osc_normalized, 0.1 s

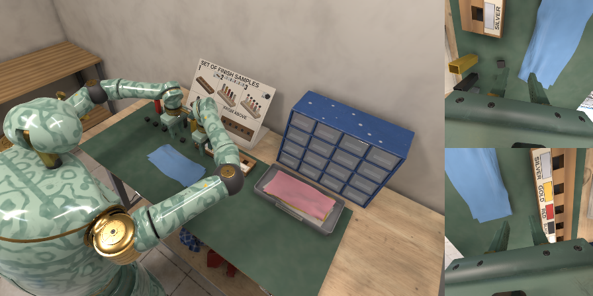R 555 -134 114, 3 -1 -100, 100 -2 3, 38. L 554 28 114, 4 0 -100, -100 2 -4, 37. Base. Camera -12 -591 884, 58 39 -72, 60 -80 5

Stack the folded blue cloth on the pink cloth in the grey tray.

[-0.005, 0.008, -0.008, 0.000, 0.000, 0.000, 0.32, -0.005, 0.007, -0.008, 0.000, 0.000, 0.000, 0.33, 0.000, 0.000, 0.000]
